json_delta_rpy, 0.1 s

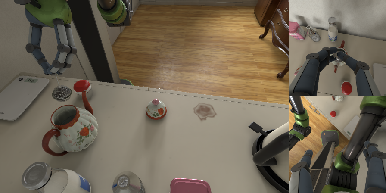R 257 -219 1400, 5 0 -100, 5 -100 0, 126, tips 0 -75 146, 12 74 147, -12 74 147. L 601 -212 1123, 51 -42 -75, -63 -77 0, 1, tips 0 8 145, 12 -10 147, -12 -10 146. Camera 946 -169 1327, -58 30 -76, 52 85 -7

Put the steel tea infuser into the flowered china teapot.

{"left": {"position": {"x": 3.3, "y": -7.8, "z": -6.4}, "rotation": {"roll": 0.0, "pitch": -0.1, "yaw": -0.6}, "grip": 0.00}}
